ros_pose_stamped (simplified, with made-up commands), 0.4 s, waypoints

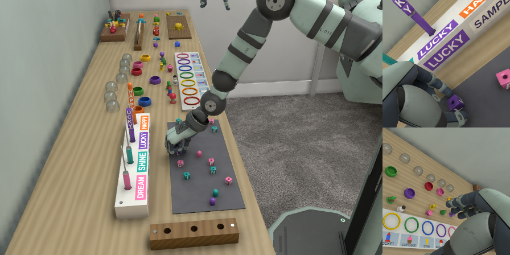R 546 -266 330, 0 0 -100, 97 -26 0, 81, tips 13 -10 103, 18 89 104, 3 90 105, -11 90 102. L 577 190 13, 5 -13 -99, -92 -40 0, 16, tips 13 -19 105, 12 -59 106, 5 -36 62, -8 -34 55. Base. Camera 361 940 600, 19 -82 -54, -98 -22 -1
right_pose: {position: {x: 0.5462, y: -0.2659, z: 0.3303}, orientation: {x: 0.793, y: 0.609, z: -0.001, w: 0.000}}
right_gripper: {position: 0.0806}
right_thumb: {thumb_x: 0.0125, thumb_y: -0.0103, thumb_z: 0.1033}
right_index: {index_x: 0.0178, index_y: 0.0890, index_z: 0.1043}
right_middle: {middle_x: 0.0033, middle_y: 0.0896, middle_z: 0.1053}
right_ring: {ring_x: -0.0106, ring_y: 0.0899, ring_z: 0.1022}
left_pose: {position: {x: 0.5772, y: 0.1903, z: 0.0132}, orientation: {x: 0.835, y: -0.546, z: 0.060, w: 0.041}}
left_gripper: {position: 0.0158}
left_thumb: {thumb_x: 0.0126, thumb_y: -0.0193, thumb_z: 0.1049}
left_index: {index_x: 0.0124, index_y: -0.0590, index_z: 0.1058}
left_middle: {middle_x: 0.0054, middle_y: -0.0363, middle_z: 0.0624}
left_ring: {ring_x: -0.0082, ring_y: -0.0339, ring_z: 0.0553}
base: {forward: 0.0000, left: 0.0000, turn_left: 0.000}

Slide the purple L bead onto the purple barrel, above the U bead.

right_pose: {position: {x: 0.5459, y: -0.2658, z: 0.3305}, orientation: {x: 0.793, y: 0.609, z: -0.001, w: 0.001}}
left_pose: {position: {x: 0.5769, y: 0.1905, z: 0.0132}, orientation: {x: 0.835, y: -0.546, z: 0.060, w: 0.041}}
left_gripper: {position: 0.0059}
left_thumb: {thumb_x: 0.0126, thumb_y: -0.0263, thumb_z: 0.1049}
left_index: {index_x: 0.0134, index_y: -0.0517, index_z: 0.1058}
left_middle: {middle_x: 0.0054, middle_y: -0.0364, middle_z: 0.0627}
left_ring: {ring_x: -0.0082, ring_y: -0.0336, ring_z: 0.0548}
base: {forward: 0.0001, left: -0.0001, turn_left: 0.000}
